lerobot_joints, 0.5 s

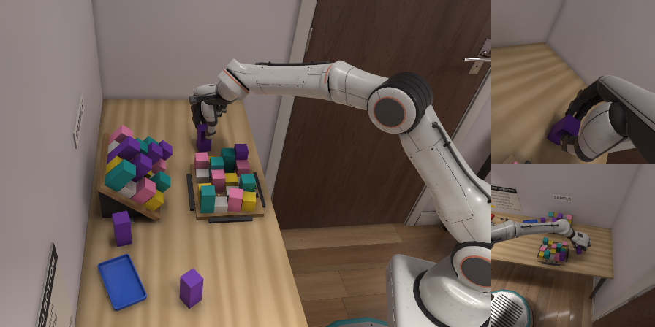R joints 27 45 68 -40 40 36, 759 -406 79, 1 -2 -100, 59 -80 3, 34, tips 21 37 176, 33 93 178, 9 92 178, -14 57 94, -30 56 84. Torso joints 457. Base. Camera 511 641 892, 8 -75 -66, -97 -20 12
{"j1.pos": 27.0, "j2.pos": 45.4, "j3.pos": 68.3, "j4.pos": -40.1, "j5.pos": 40.0, "j6.pos": 36.2, "grip.pos": 25, "thumb_x.pos": 21.3, "thumb_y.pos": 37.4, "thumb_z.pos": 176.3, "index_x.pos": 33.3, "index_y.pos": 93.2, "index_z.pos": 178.0, "middle_x.pos": 8.7, "middle_y.pos": 92.2, "middle_z.pos": 178.1, "ring_x.pos": -13.8, "ring_y.pos": 57.2, "ring_z.pos": 94.1, "little_x.pos": -30.4, "little_y.pos": 55.9, "little_z.pos": 84.1, "t1.pos": 456.9, "forward.pos": 0.0, "left.pos": 0.0, "turn_left.pos": 0.0}

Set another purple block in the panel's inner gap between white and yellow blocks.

{"j1.pos": 26.9, "j2.pos": 45.3, "j3.pos": 68.3, "j4.pos": -40.1, "j5.pos": 40.1, "j6.pos": 36.0, "grip.pos": 12, "thumb_x.pos": 23.9, "thumb_y.pos": 63.0, "thumb_z.pos": 169.4, "index_x.pos": 31.7, "index_y.pos": 81.4, "index_z.pos": 175.2, "middle_x.pos": 8.8, "middle_y.pos": 79.3, "middle_z.pos": 173.0, "ring_x.pos": -13.8, "ring_y.pos": 57.2, "ring_z.pos": 90.1, "little_x.pos": -29.4, "little_y.pos": 55.9, "little_z.pos": 80.2, "t1.pos": 457.0, "forward.pos": 0.1, "left.pos": -0.2, "turn_left.pos": 0.0}
